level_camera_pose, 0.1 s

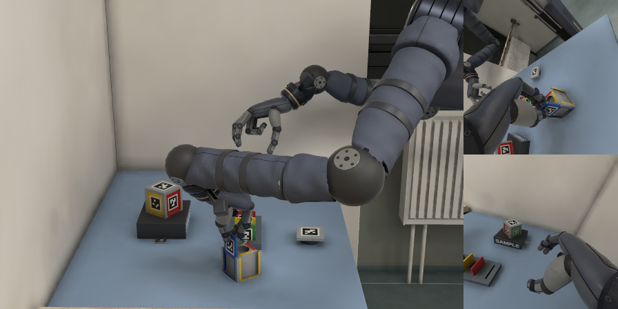R 48 568 1651, -25 87 -42, -97 -21 16, 63, tips 15 8 124, 23 86 125, 6 86 125, -10 40 66, -21 39 60. L -10 627 1275, -11 95 28, -87 5 -49, 0, tips 15 -40 124, 24 -54 126, 6 -54 125, -10 -42 56, -22 -41 51. Camera 718, 0 34 94, 100 1 0
R512642663475587458403479516063t500500500i500500500m500500500r500500500l500500500 L498657569489595528413505451000t500500500i500500500m500500500r500500500l500500500

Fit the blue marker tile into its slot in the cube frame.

L497660569489596528414505449000t501489496i498505498m500505498
